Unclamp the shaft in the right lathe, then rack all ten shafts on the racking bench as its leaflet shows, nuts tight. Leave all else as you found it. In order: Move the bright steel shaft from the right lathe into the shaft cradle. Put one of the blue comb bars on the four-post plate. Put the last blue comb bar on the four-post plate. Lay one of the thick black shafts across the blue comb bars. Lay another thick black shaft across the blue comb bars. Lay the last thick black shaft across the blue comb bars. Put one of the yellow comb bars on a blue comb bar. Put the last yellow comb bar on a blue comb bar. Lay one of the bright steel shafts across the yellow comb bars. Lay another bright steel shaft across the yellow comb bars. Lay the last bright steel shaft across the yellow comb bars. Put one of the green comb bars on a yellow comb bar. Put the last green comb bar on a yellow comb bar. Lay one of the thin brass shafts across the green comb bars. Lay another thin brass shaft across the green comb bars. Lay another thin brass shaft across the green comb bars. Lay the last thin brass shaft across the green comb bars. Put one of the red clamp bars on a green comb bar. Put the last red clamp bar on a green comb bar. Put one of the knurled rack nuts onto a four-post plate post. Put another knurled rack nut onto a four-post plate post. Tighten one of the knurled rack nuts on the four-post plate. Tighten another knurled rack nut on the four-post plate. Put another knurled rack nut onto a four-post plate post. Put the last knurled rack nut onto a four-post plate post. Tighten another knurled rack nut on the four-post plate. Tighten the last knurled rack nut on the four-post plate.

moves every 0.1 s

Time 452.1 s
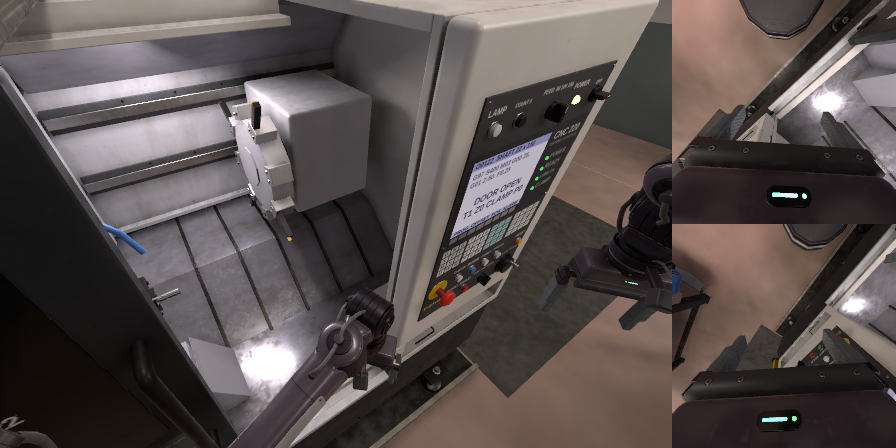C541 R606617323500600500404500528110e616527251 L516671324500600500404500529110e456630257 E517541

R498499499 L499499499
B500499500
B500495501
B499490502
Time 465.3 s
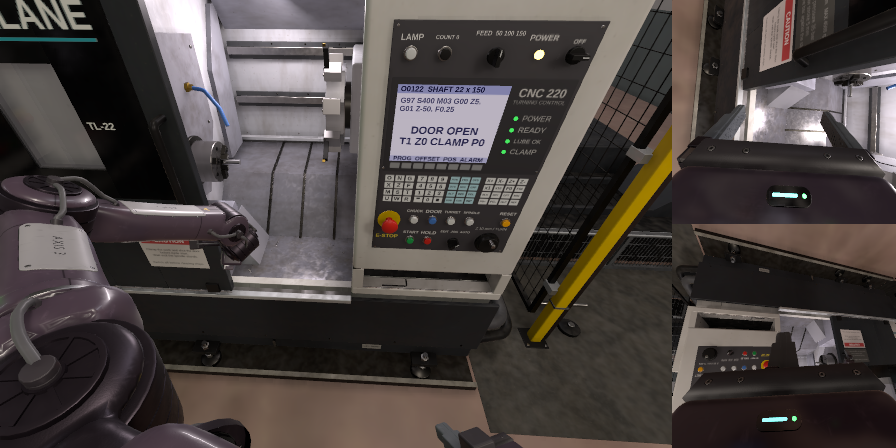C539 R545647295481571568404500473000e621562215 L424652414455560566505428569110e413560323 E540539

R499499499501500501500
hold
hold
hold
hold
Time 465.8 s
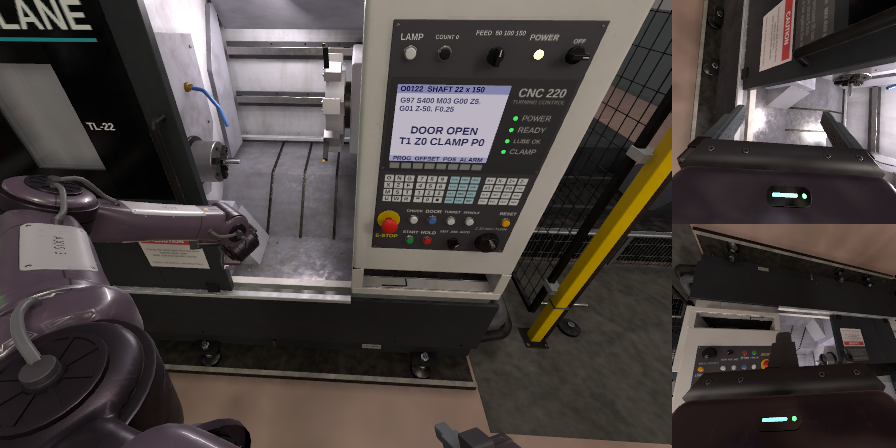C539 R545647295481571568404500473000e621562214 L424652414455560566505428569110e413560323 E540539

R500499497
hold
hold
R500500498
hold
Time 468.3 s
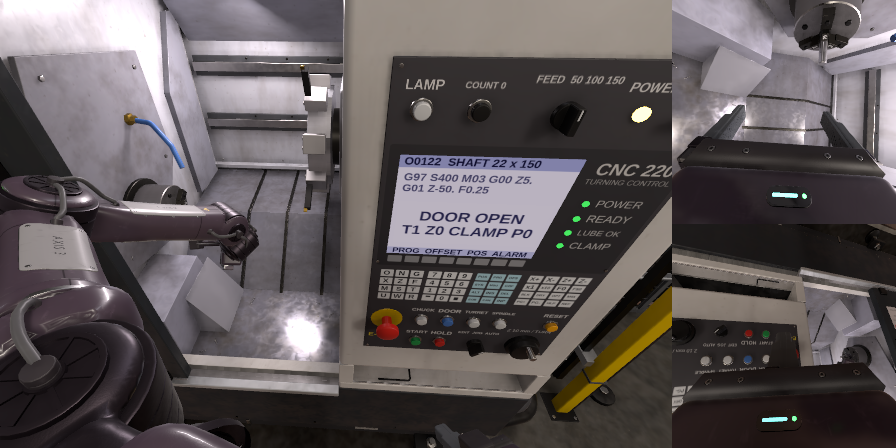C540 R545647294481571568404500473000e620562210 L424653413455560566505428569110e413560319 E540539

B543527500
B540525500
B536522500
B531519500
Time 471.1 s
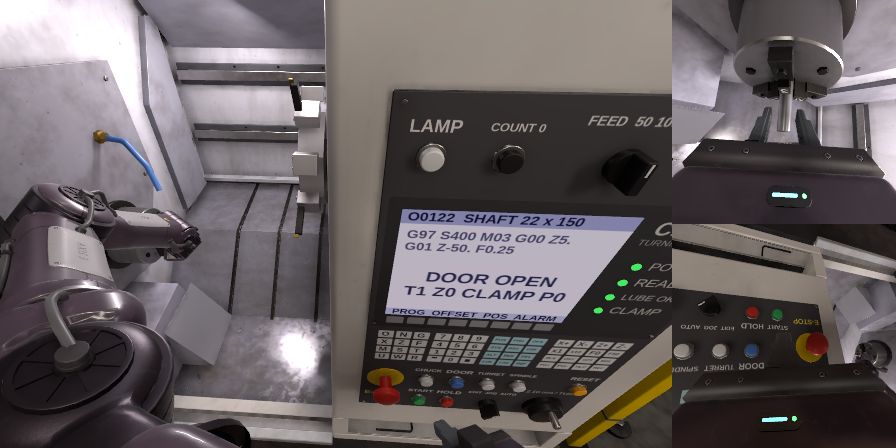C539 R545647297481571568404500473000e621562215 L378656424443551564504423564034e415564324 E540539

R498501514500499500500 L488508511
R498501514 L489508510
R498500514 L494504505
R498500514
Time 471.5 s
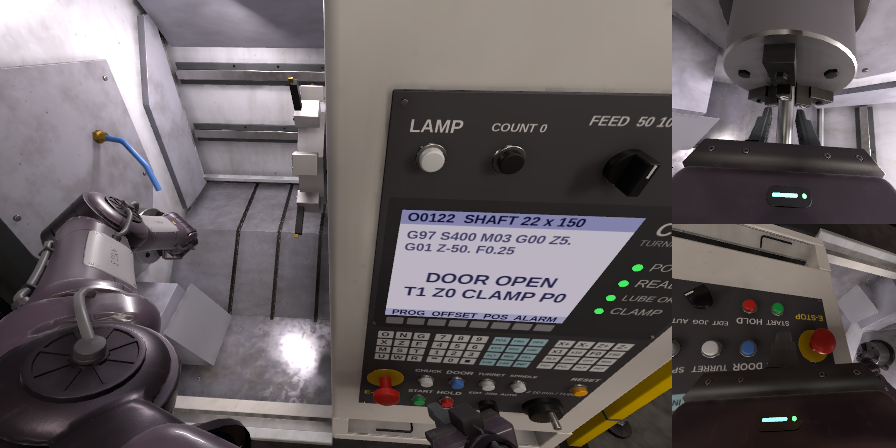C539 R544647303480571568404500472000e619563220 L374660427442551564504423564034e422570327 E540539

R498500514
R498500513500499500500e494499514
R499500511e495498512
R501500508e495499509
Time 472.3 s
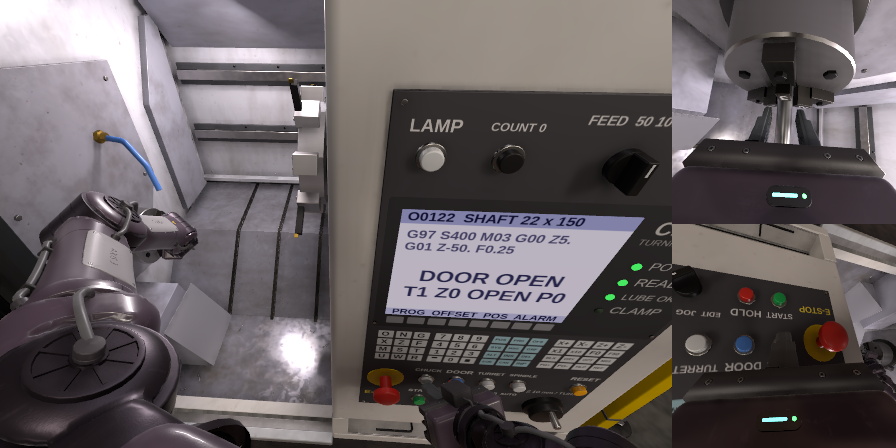C539 R543648311479571567404499471000e616563227 L374659428442551564504423564034e422570328 E540539

R500499495
R500499487
R499499479
R499499476
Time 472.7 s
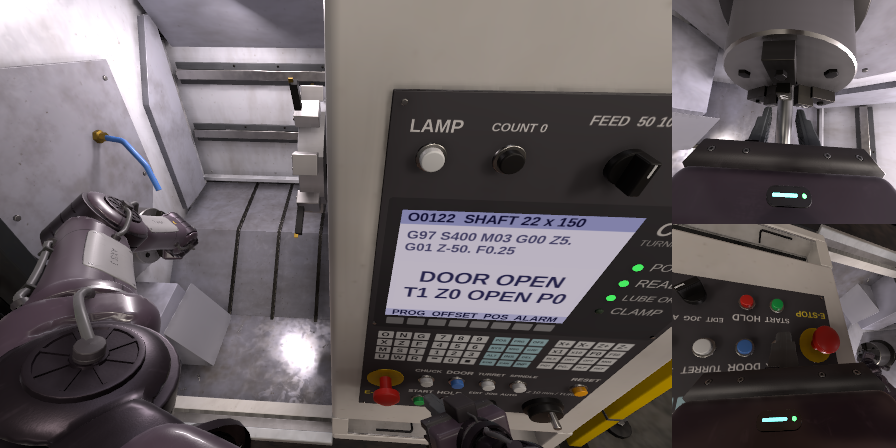C539 R543648305479571567404500471000e618563223 L374659427442551564504423564034e422570327 E540539

R499499483
hold
hold
hold
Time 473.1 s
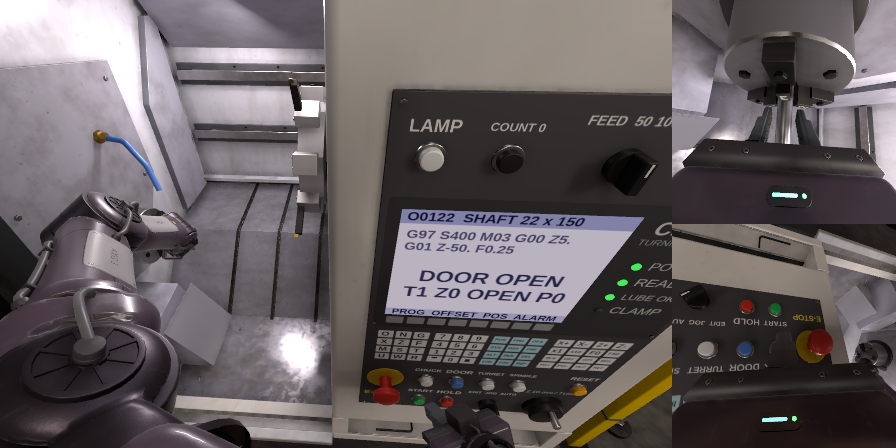C539 R543648303479571567404500471000e619564221 L374659427442551564504423564034e422570328 E540539

hold
L500498499500499500466
hold
hold
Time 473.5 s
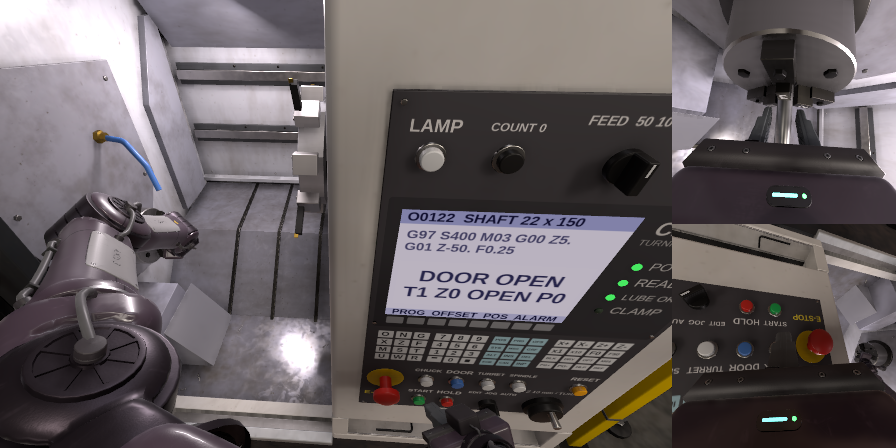C539 R543648303479571567404500471000e618564221 L374659428442551564503423564034e422571328 E540539

hold
L500497498
L501496498
L507496498
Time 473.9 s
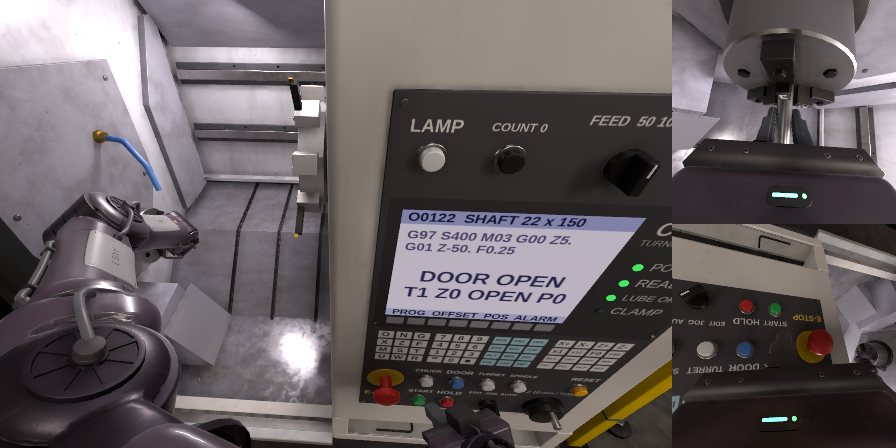C539 R543648303479571567404500471000e619563221 L374659427442551563503424565021e422570327 E540539

L514496497
L520496497
L524496497
L526497497
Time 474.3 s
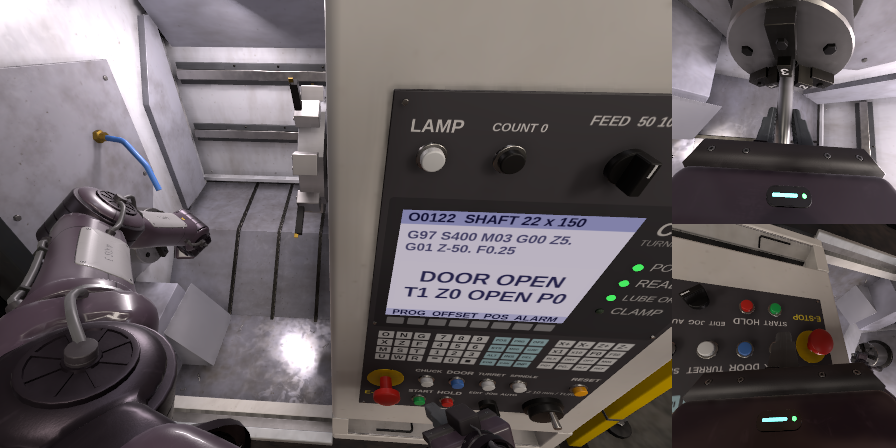C539 R543648303479571567404500471000e619563220 L384659427442551563503424564021e421568327 E540539

L527497497
L528497496
L529497496
L530497494
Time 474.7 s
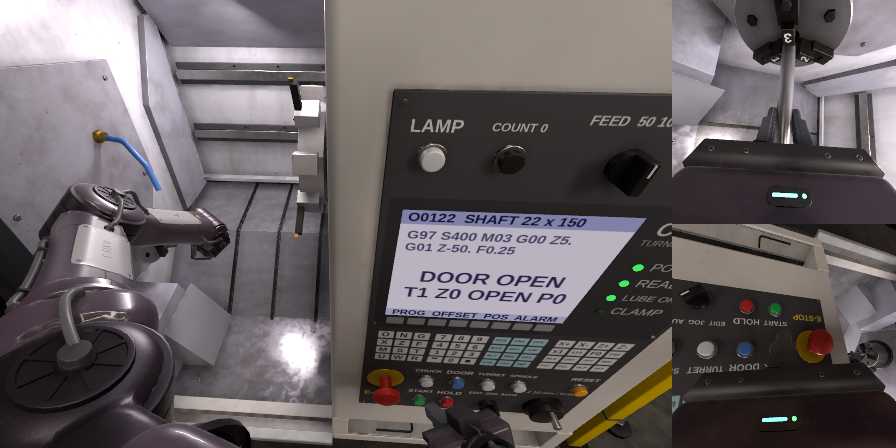C539 R543648303479571567404500471000e619563221 L396659426442551563503424565021e422567328 E540539

L532496491
L536495484
L541494477
L543493474
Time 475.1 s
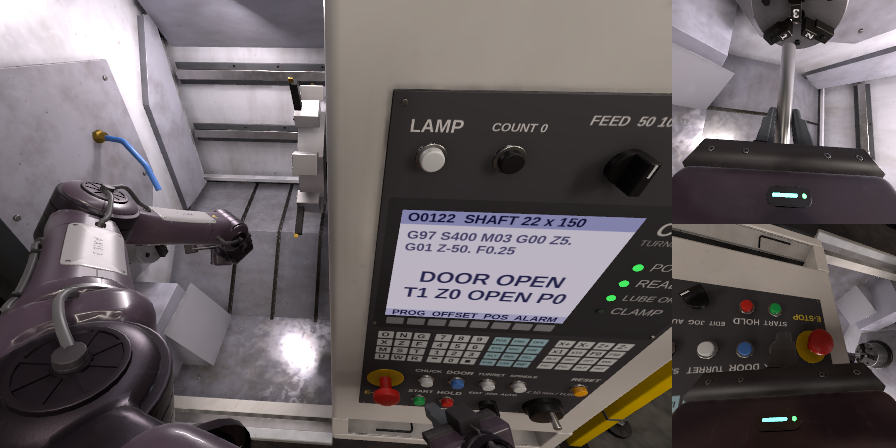C539 R543648303479571567404500471000e619563220 L413658419442551563503424564021e421565328 E540539

L543494473
L543495473
L541496476
L526496485
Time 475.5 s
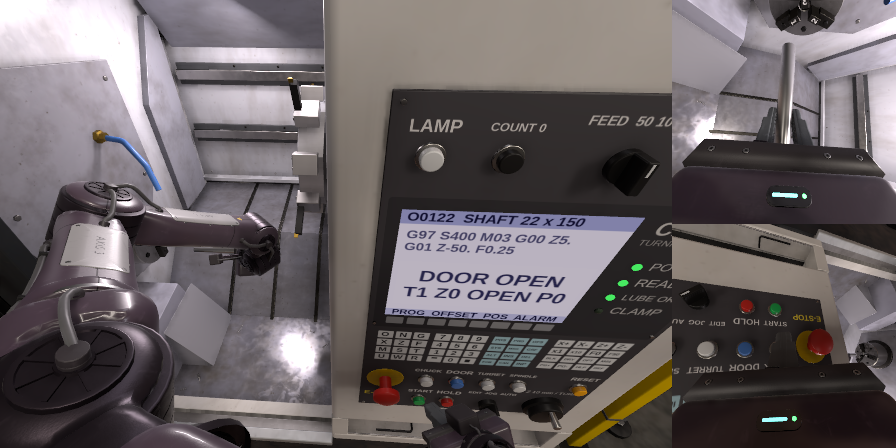C539 R543648303479571567404500471000e618563221 L430656409442551564503423564021e423566329 E540539

hold
hold
hold
L500498498501500501500
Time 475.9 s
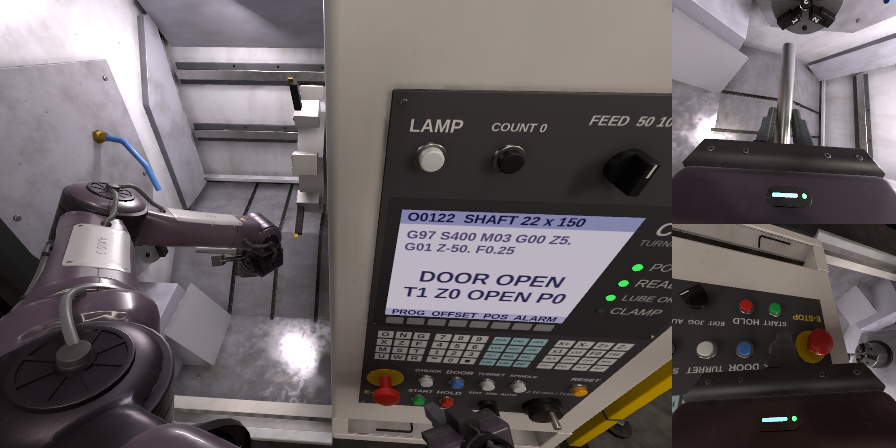C539 R543648303479571567404500471000e618564221 L430656409442551563503424564021e423566329 E540539

hold
B498498500
B492494500
B484488500
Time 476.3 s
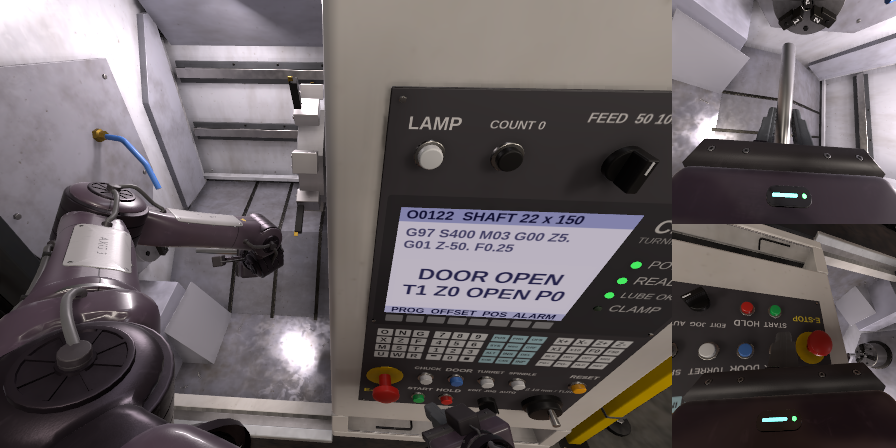C540 R543648302479571567404500471000e618563220 L430657408442551564503424564021e423566328 E540539

B475482500
B467476500
B460470500
B454466500
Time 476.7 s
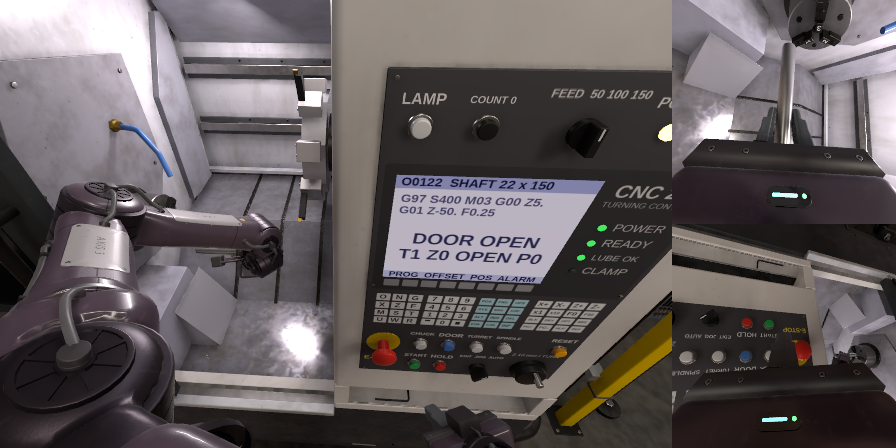C540 R543648302479571567404500471000e619563223 L430656408442551564503423564021e423566331 E540539

B451464500
B448462500
B447461500
B447461500
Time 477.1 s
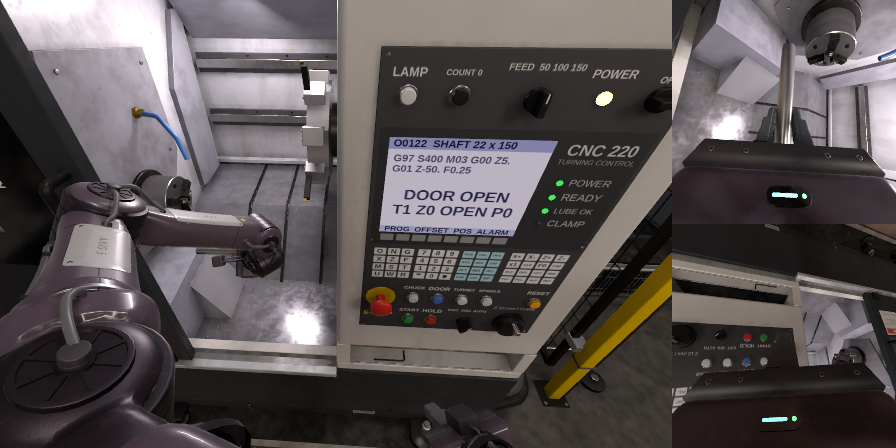C539 R543648302479571567404500471000e619563224 L430656408442551564503423564021e424566333 E540539

B449462500
B452464500
B456467500
B461471500
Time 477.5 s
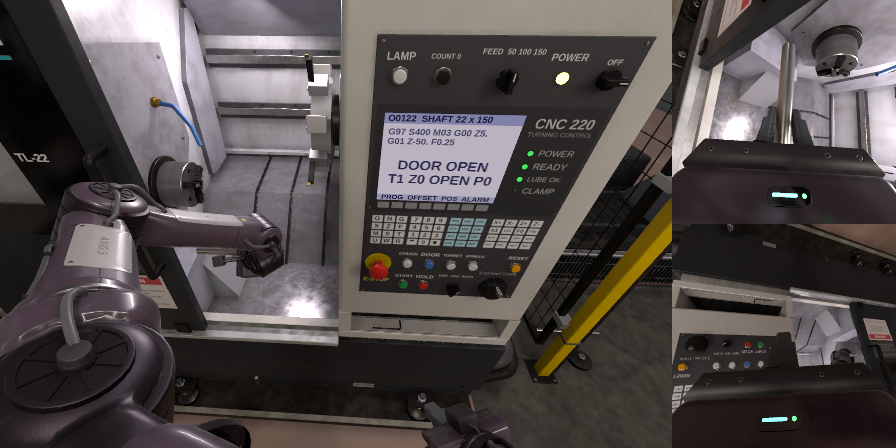C539 R543648303479571568404500471000e618564225 L431656409442551564503423564021e424567333 E540539

B468477500
B476482500
B485488500
B493495500
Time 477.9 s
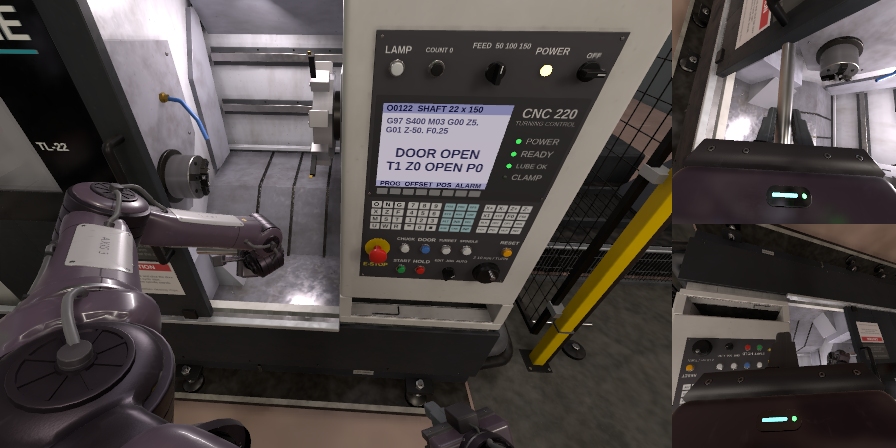C539 R543648304479571568404500471000e618564223 L431656410442551564503423564021e424567332 E540539

hold
L500499500500500501500
hold
hold
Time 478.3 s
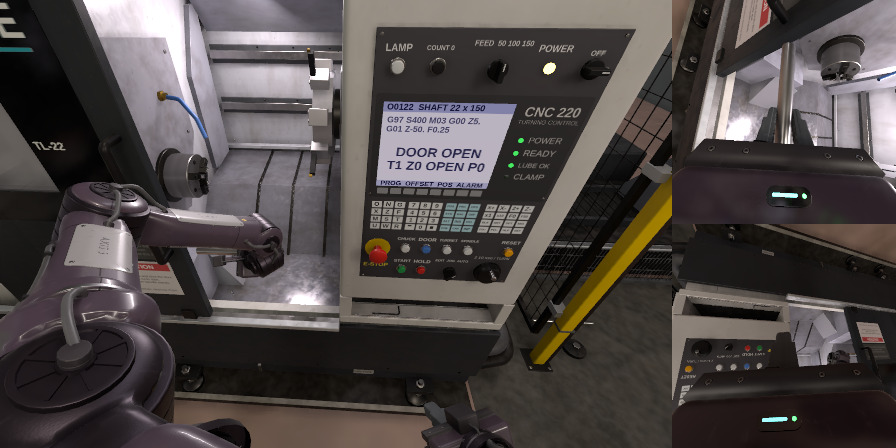C540 R543648302479571567404500471000e618563220 L431657408442551564503424564021e424567328 E540539

hold
hold
hold
hold
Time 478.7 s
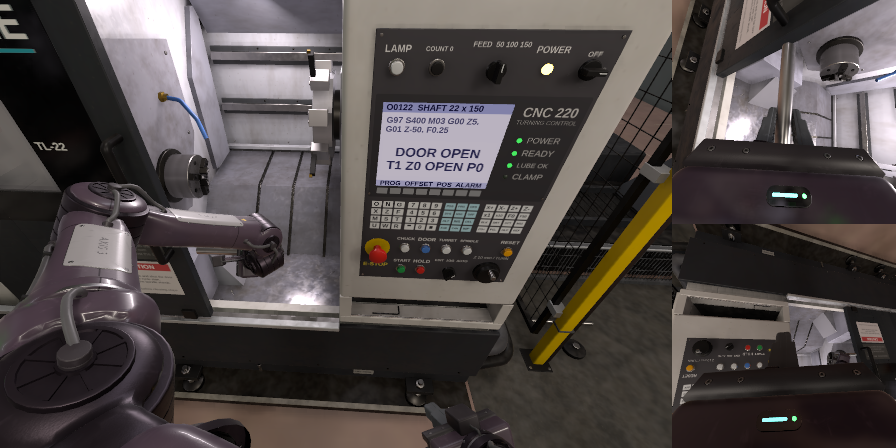C539 R543648303479571567404500471000e618563221 L431656409442551564503423564021e424567330 E540539

hold
R509492494495494496540 L515496487499507504500
R519485489491488492540 L530493474498514508500
R525482487489487491540 L535491470497517509500
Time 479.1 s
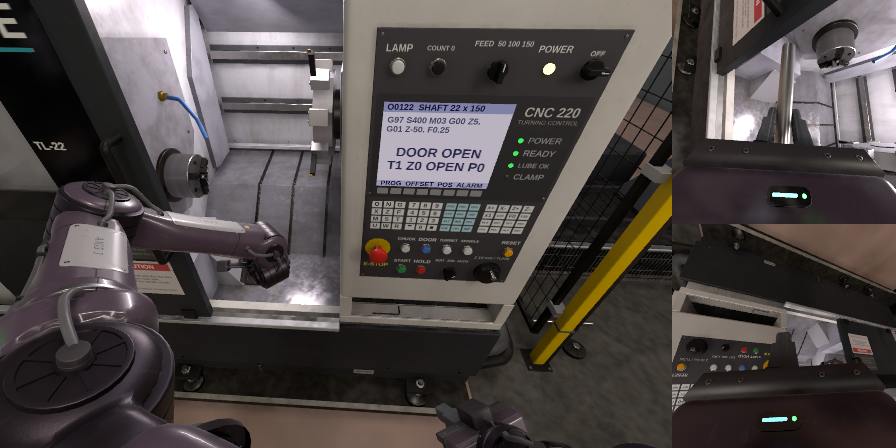C540 R548644300478578559408504460000e619557219 L439655402448549570517426565021e422566328 E540539

R525483487488487491540e498464500 L534493471497517509500
R524483489487487490537 L534494471497516508500
R523483489487487490500 L534495472497516508500
R524482489488487490500 L534495472497517509500e505497504
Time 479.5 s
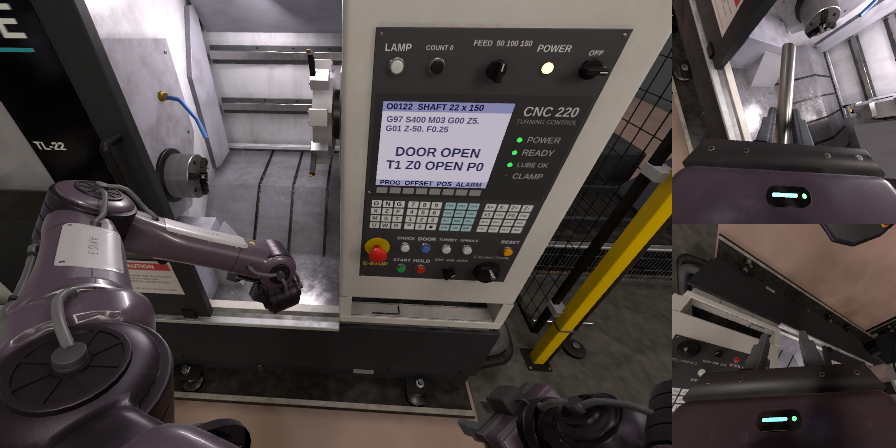C539 R558636296480590539419507442042e618543219 L454653390461547579542433561021e420565328 E540539

R525482488488486490500 L535494472497517509500
R525482487488486490500 L536493472497516508500
R525482487488486491500 L537494472497516508500
R526483487488487491500 L537494474497517508500
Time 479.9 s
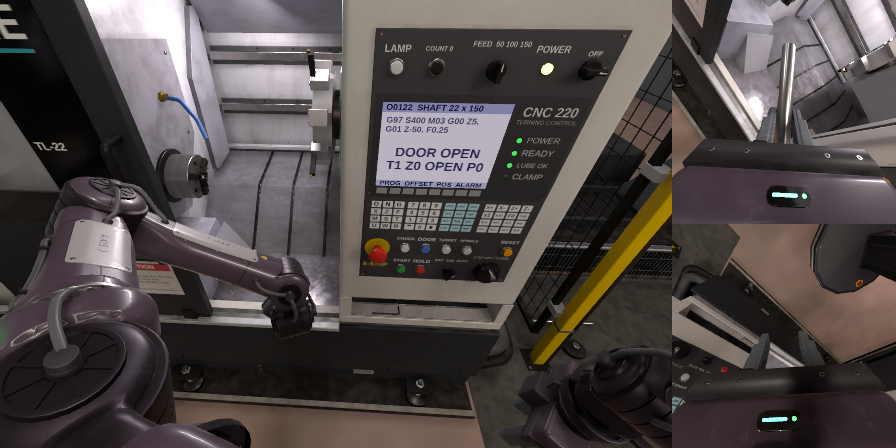C539 R569629291487597519434506425042e615532220 L470652378476548584564443551021e423565330 E540539

R526485487488487490500 L537494475497517509500
R526486487488486490500e484477513 L537494477497516509500
R526487487489486491500 L537495476497516508500
R522489489493484494500 L538493478498517508500
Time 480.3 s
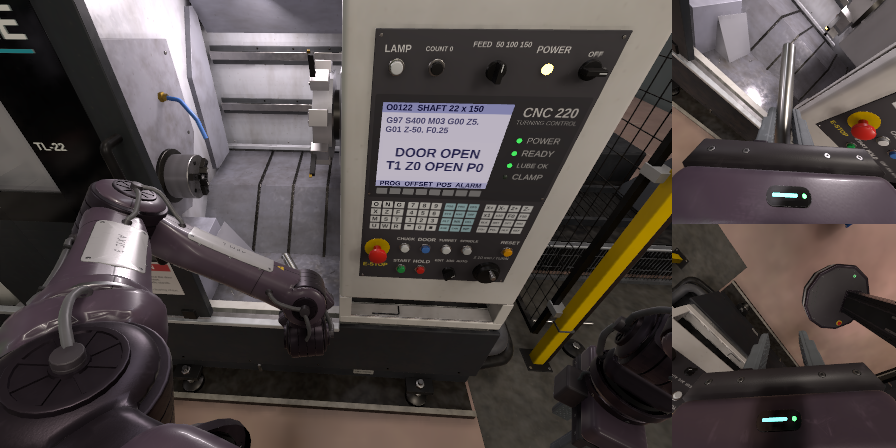C539 R580624286499600501452500413042e609523223 L486650368492551586582454535021e428567332 E540539

R518492491498481497500 L539493479497517508500
R517494491500480499500 L540493478497516508500
R517494491500480500500 L539494478498516508500
R516494492500480500500 L539494478498516508500
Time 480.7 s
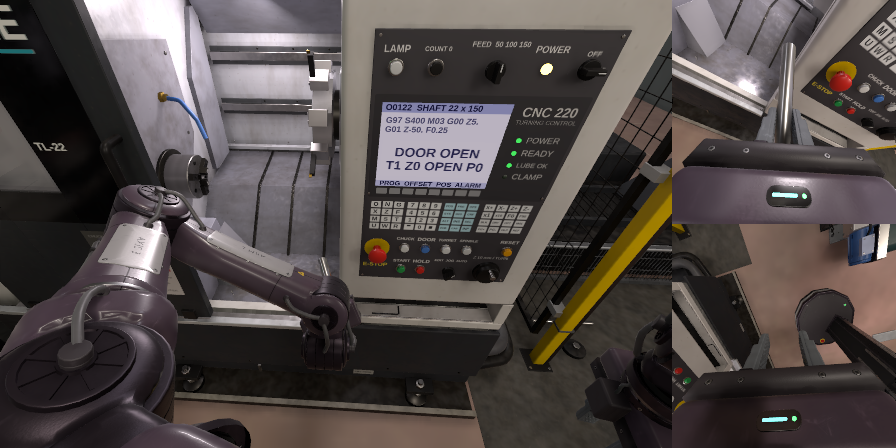C539 R587621284500600500480500402042e609520219 L503648360507555583593466514021e435571335 E540539

R515495492500480500500 L540492479497517508500
R515496492500481500500e504501491 L537493479497517508500e529501509
R516496491500481500500e504503489 L538491478498516507500e532500510
R517497491500480500500e504504489 L540491477498516508500e530505507
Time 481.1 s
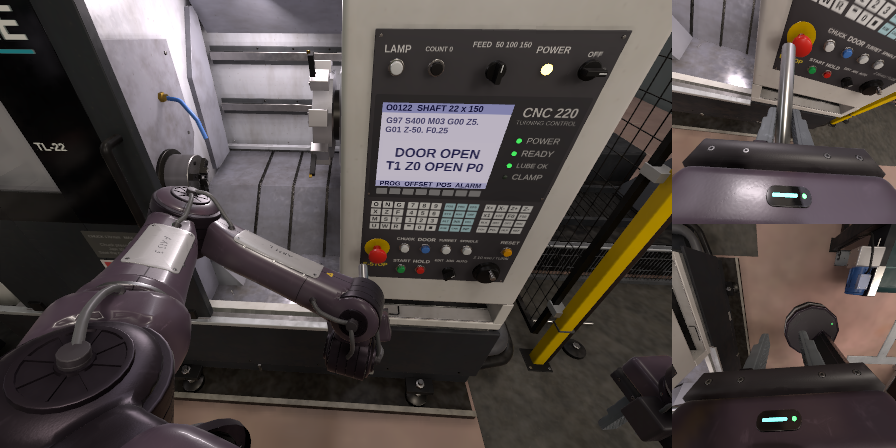C539 R594620280500600500510500401042e611520214 L521646351521561576597478491021e445573337 E540539

R517497491500480500500e506507490 L540491476497516508500e530503505
R517496491500480500500e505506490 L540489476498516507500e531499505
R516496491500480500500 L539488476498516508500
R516497491500480499500 L539487476498516508500e534489505
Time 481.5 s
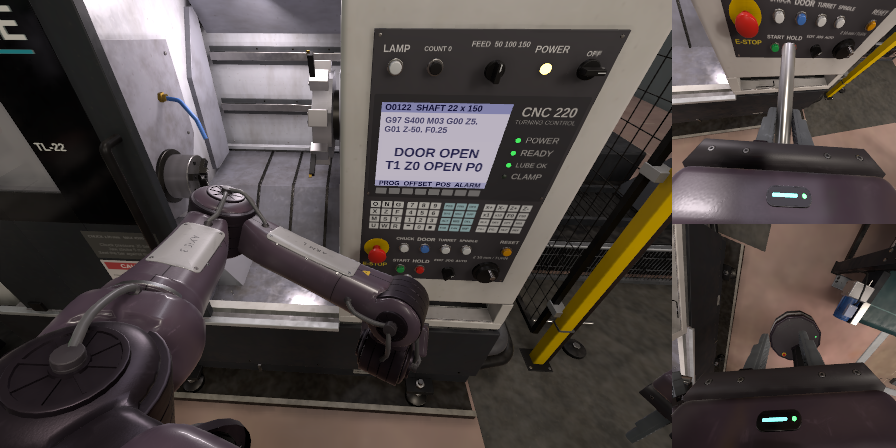C539 R602618277500600500540500408042e612521209 L538642341531568566594489468021e458574339 E540539

R516497491501480499500e503502491 L539487475497517507500e535474504
R516497491501480500500e505508490 L539487475498517507500e538465504
R516497491500480500500e503506492 L538487475498516507500e538462499
R517496491500480500500 L538486475497516507500e534467495
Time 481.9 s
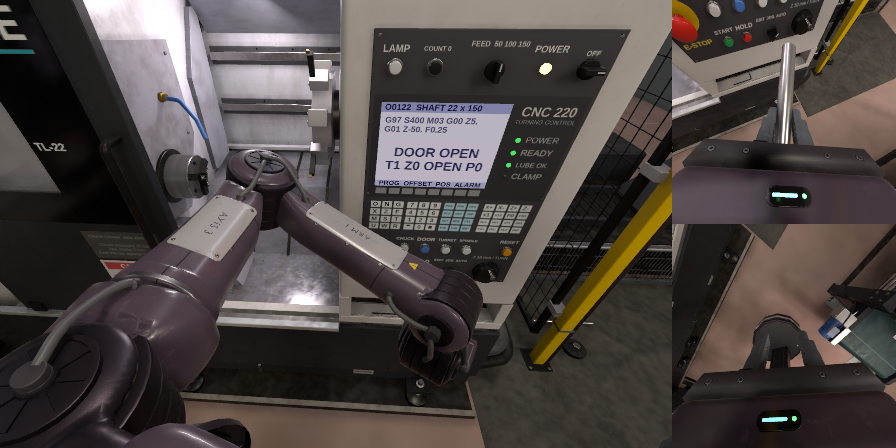C539 R609617274500600500566500425042e614522204 L555637331538575554584497445021e475560340 E540539

R515497492500481500500 L534487477498515507500e527481494
R508498495500488500500e499499499 L520491485499510504500e513492496
hold
R497499499
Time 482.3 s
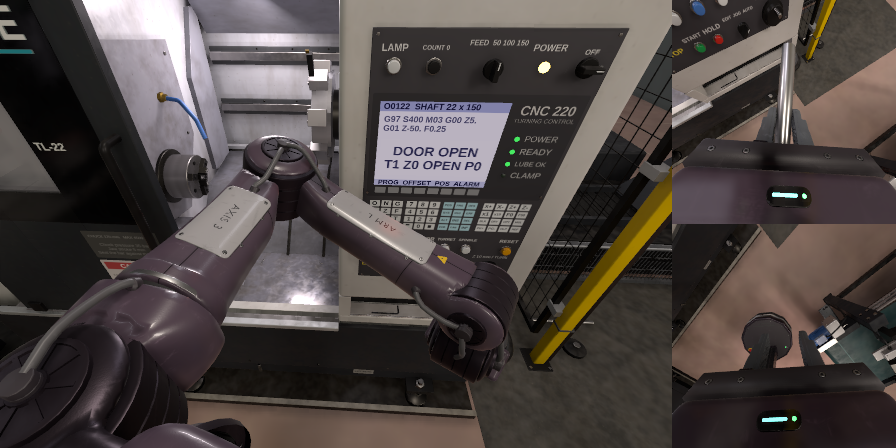C539 R612616273499600500576501435042e613521201 L563634326539579547577501436021e482555339 E540539

hold
hold
hold
L499499500
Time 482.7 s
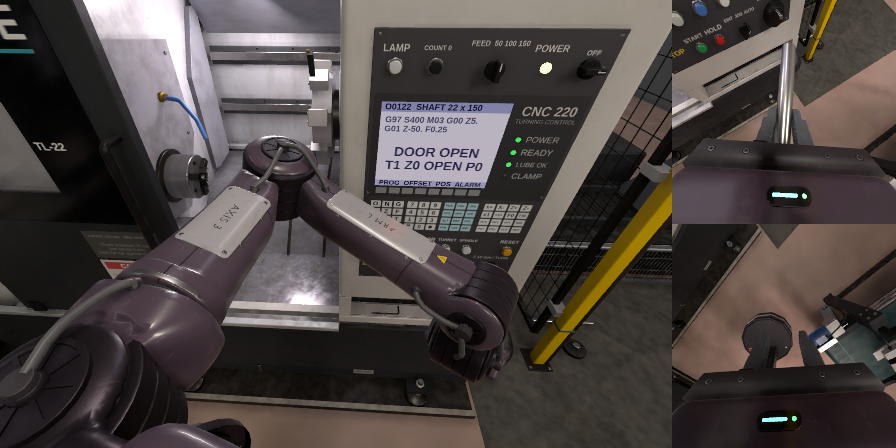C539 R612616272499600500576501435042e614521201 L563634326539579547577500436021e482555338 E540539

hold
hold
hold
B501500498
R498499499 B503501491
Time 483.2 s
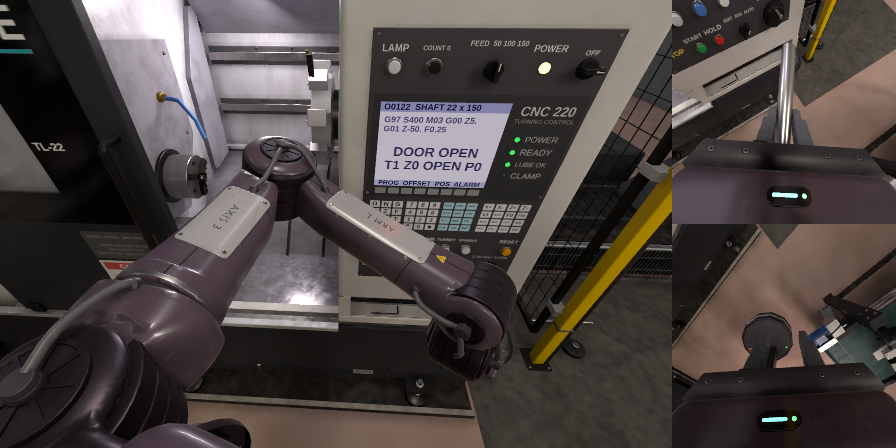C539 R612616272500600500576500435042e614521202 L563635327539579548577500436021e482555338 E540539

B506503481
B509504470
B513505461
B516505453
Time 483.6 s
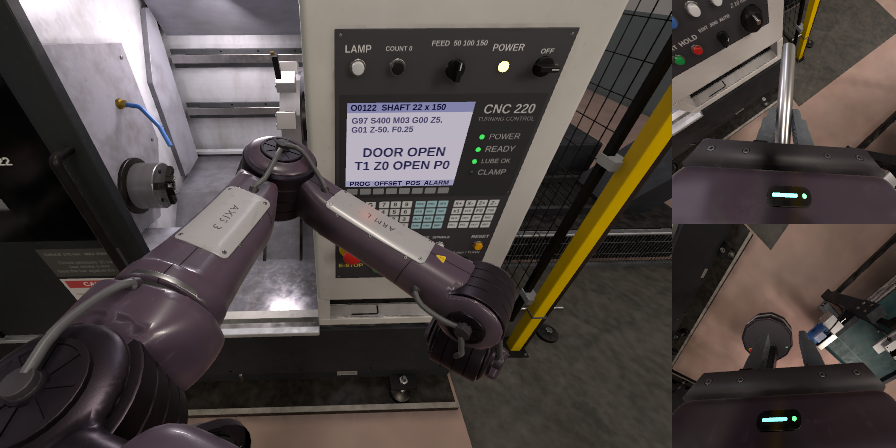C539 R612616273500600500576500435042e614521203 L563635327539579548577500436021e480555338 E540539

B518506445
B520507437
L499498498 B522508431
B523508427
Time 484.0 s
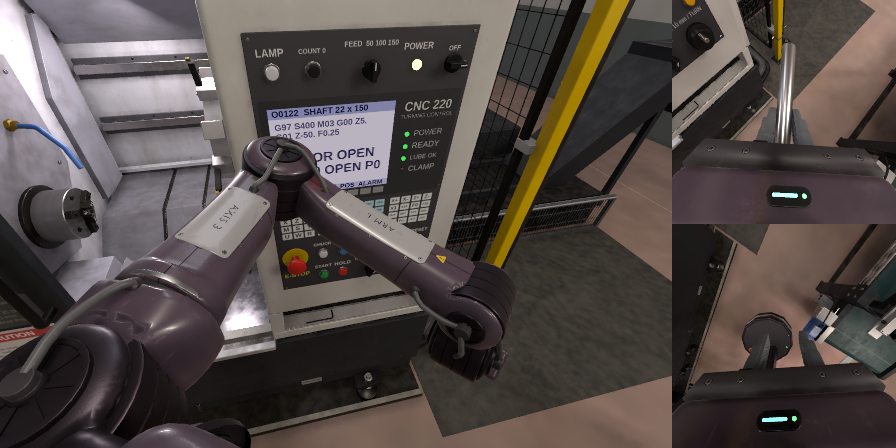C539 R612616272500600500576500435042e614521203 L563635327539579547577500436021e478555337 E540539

B524508424
B525509421
B526509420
B526509421
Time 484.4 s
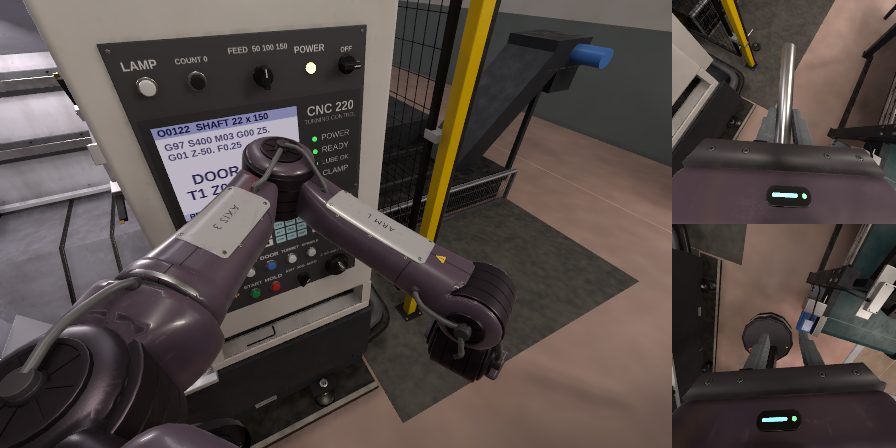C539 R612616272499600500576500435042e614521203 L563635327539579547577500436021e478555337 E540539

B525508423
B524508426
B523508430
B521507436
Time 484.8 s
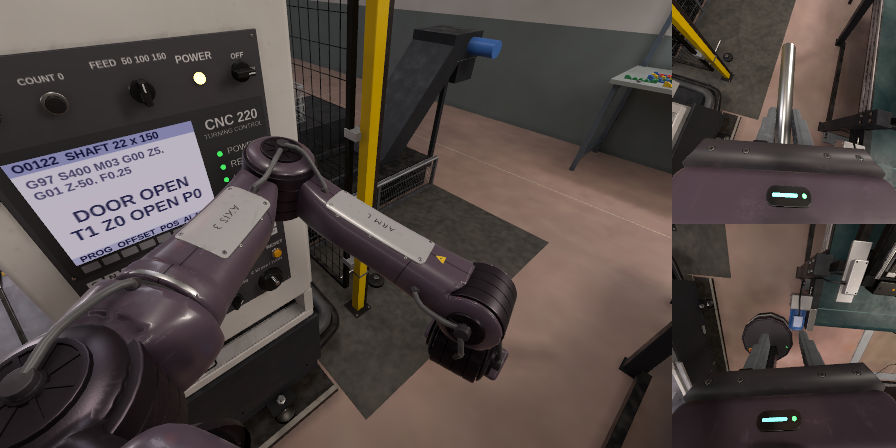C539 R612616272499600500576501435042e613521203 L563635327539579547577500436021e478555337 E540539

B518506443
B516506450
R498499499 B513505458
B510504468
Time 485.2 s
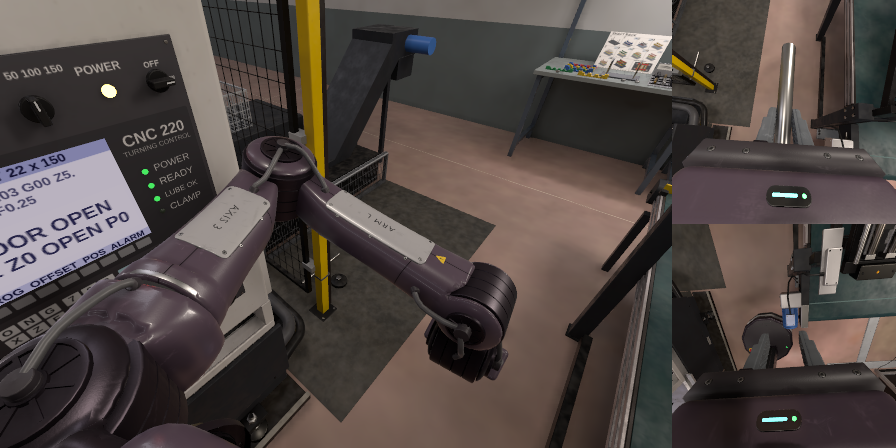C539 R612616272499600500576501435042e613521202 L562635326539579547577500436021e480555338 E540539

B507503478
B504502488
hold
hold
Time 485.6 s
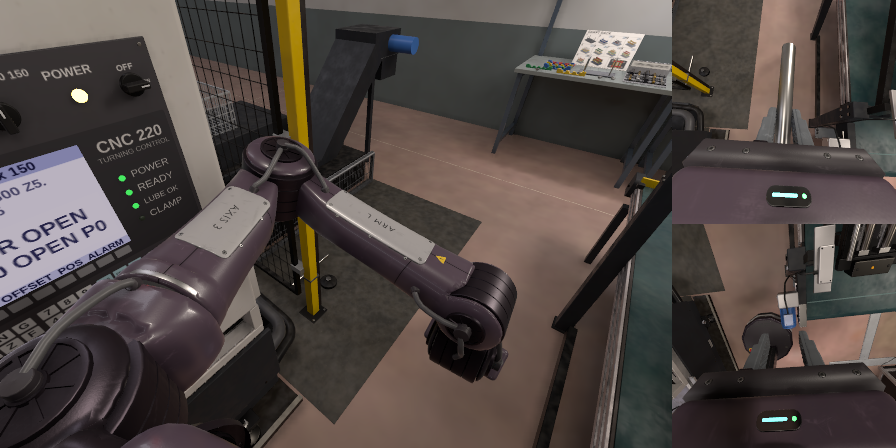C539 R612616272499600500576501435042e613521201 L563635326539579548577500436021e482555338 E540539

B500500500 E498500
E484498
E456493
E423488
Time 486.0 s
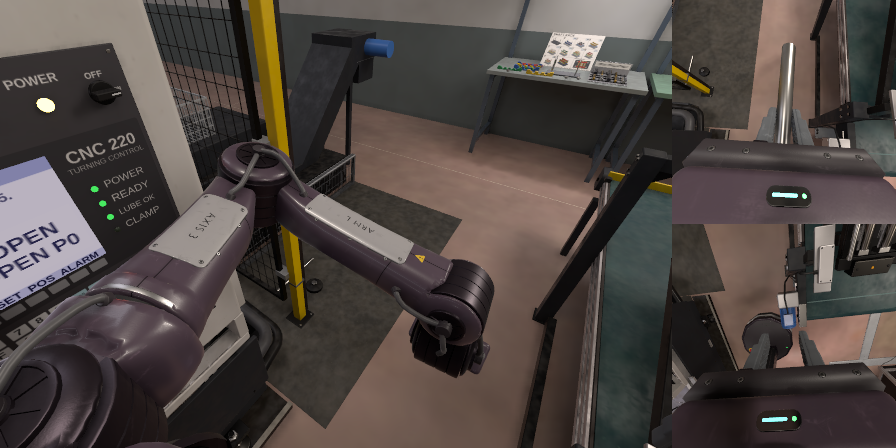C539 R607617284499600500582501443042e616521213 L552635332534579551583500444021e470555336 E534538

E396484
E385483
E391484
E416488
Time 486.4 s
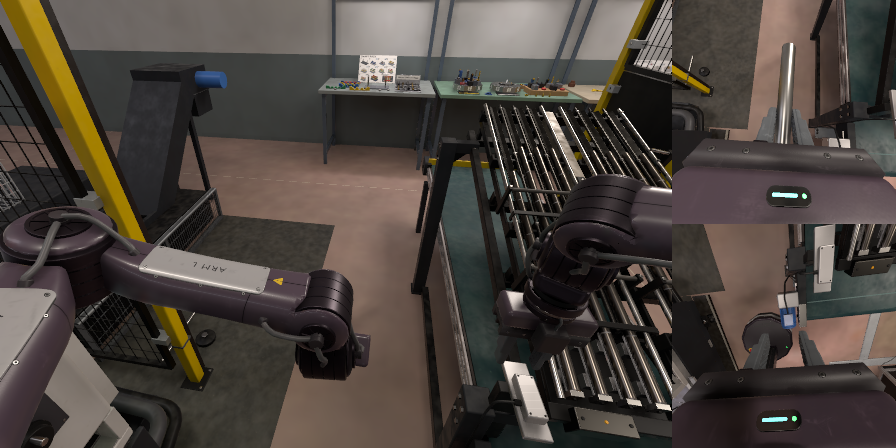C535 R570618324499600500599500487042e610523266 L499637343507579561599500488021e424557309 E507534

E450493
hold
hold
hold
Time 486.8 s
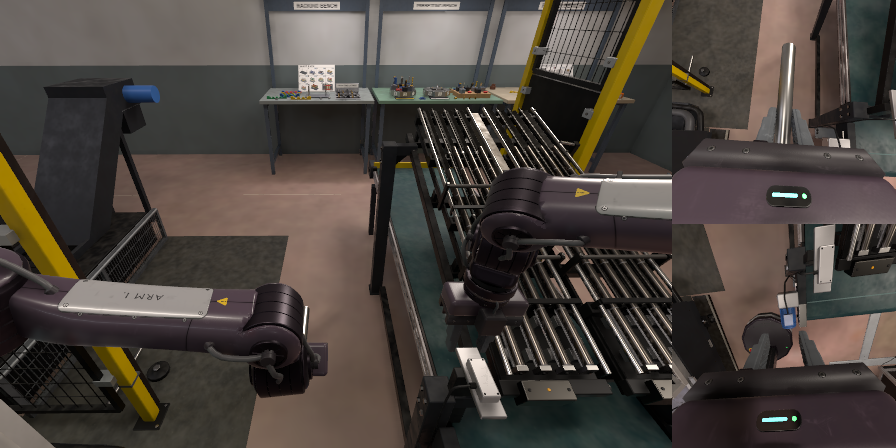C534 R557619332499600500600501499042e604523278 L485637341499579562600500500021e415557298 E500533

hold
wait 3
B504501500
B509503500
B515505500
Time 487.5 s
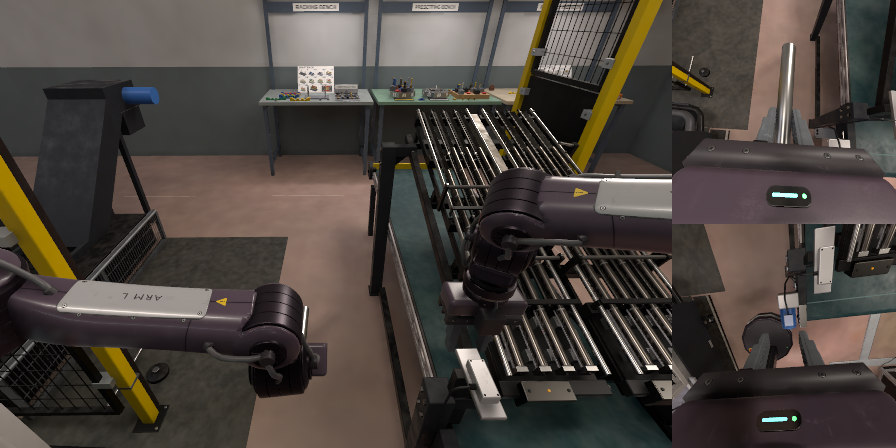C533 R557619332499600500600501499042e604524280 L485637342499579562600501500021e415557299 E500533

B520507500
B526509500
B530510501
B534511501
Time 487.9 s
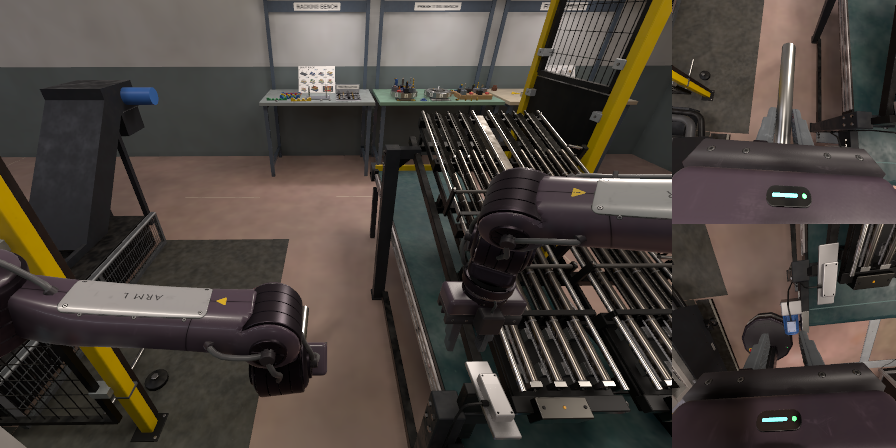C534 R557619332499600500600501499042e604524279 L485637342499579562600500501021e415557299 E500533

B538512500
B542514500
B544515501
B546515501
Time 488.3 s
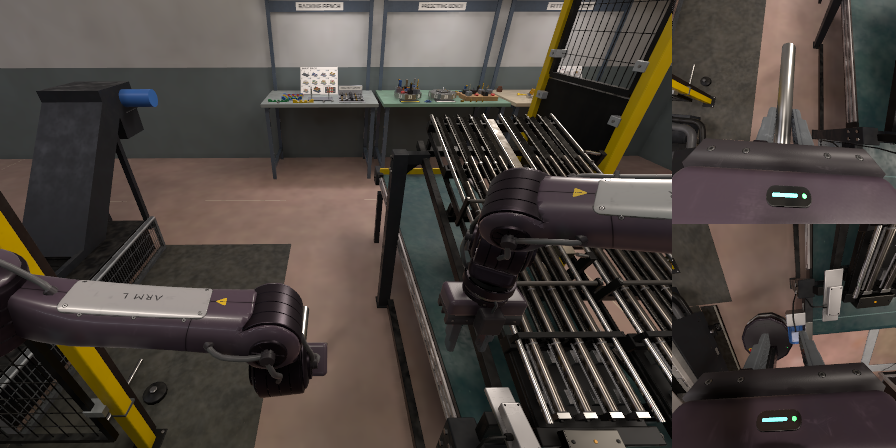C534 R557619332499600500600501499042e604524279 L485637342499579562600500500021e415557299 E500533

B547515500
B548516500
B548516501
B547516501
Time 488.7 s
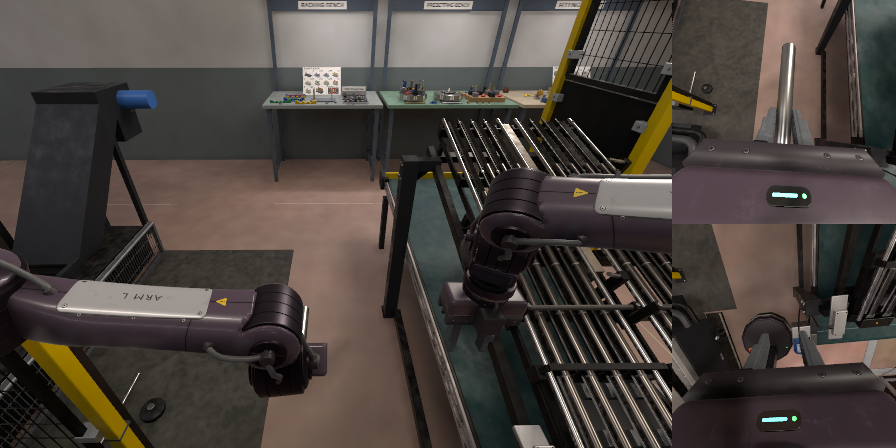C534 R557619332499600500600501499042e604523278 L485637341499579562600500500021e415557298 E500533

B546515500
B544515500
B542514501
B538513501
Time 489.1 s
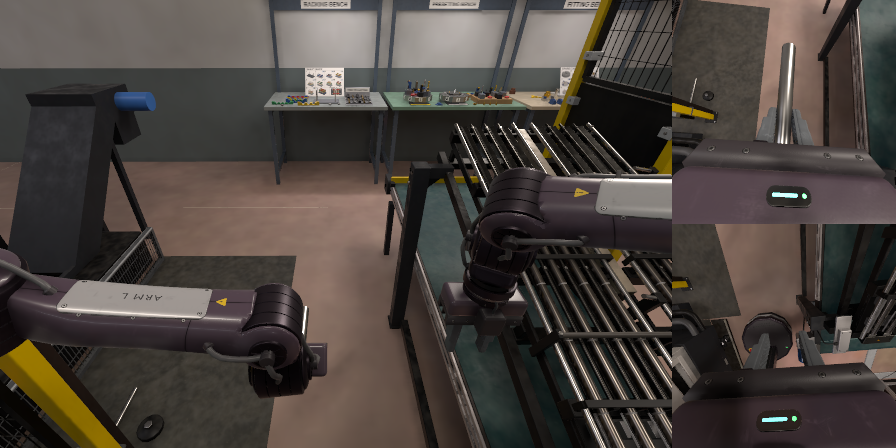C534 R557619331500600500600500499042e604523278 L485637341499579562600500500021e415557298 E500533

B535511500
B530510500
B525508500
B520507500
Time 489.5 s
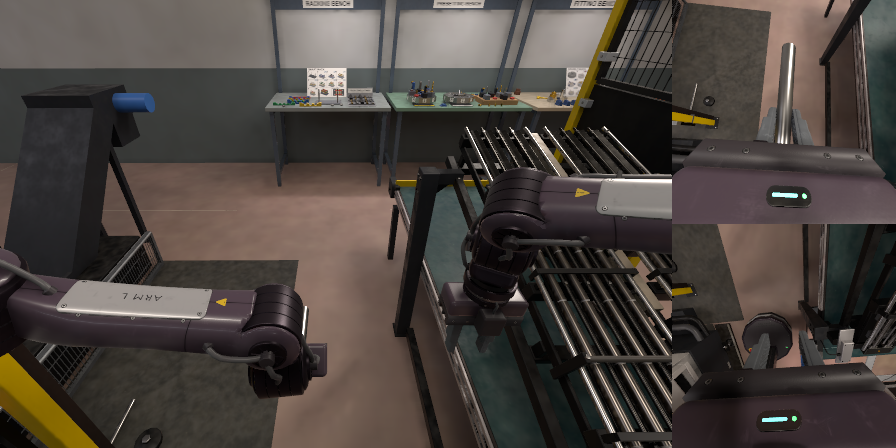C534 R557619331500600500600500499042e605523277 L485637341499579561600500500021e415557297 E500533

B516505500
B510503500
hold
B501500500
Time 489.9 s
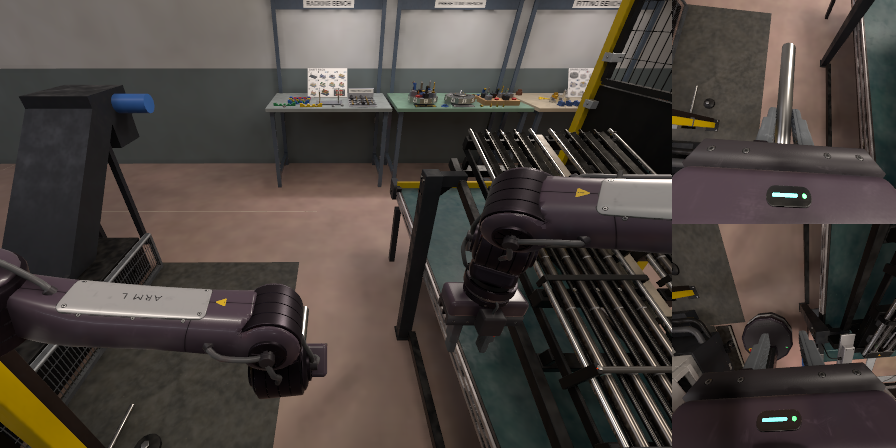C534 R557619331500600500600500499042e605523277 L485637341500579561600500500021e415557297 E500533

B502500500
B504500500
B506500500
B508501500
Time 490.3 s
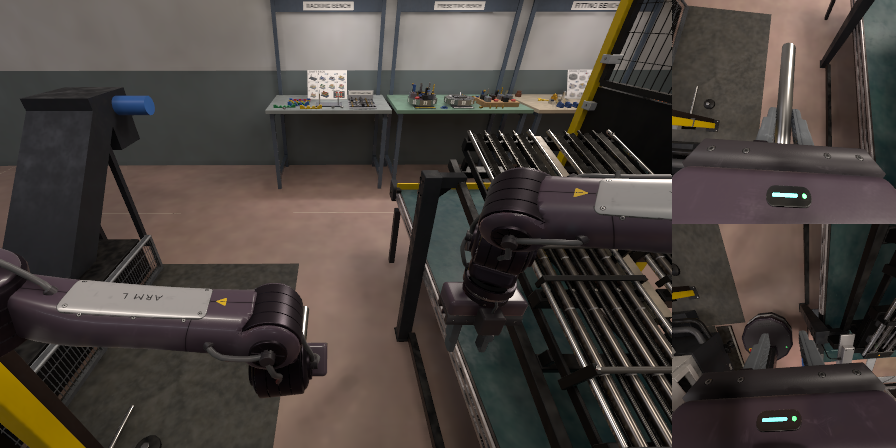C533 R557619332499600500600501499042e604524279 L485637342499579562600500500021e415557299 E500533

B510501500
B512500500
B513500500
B515500500
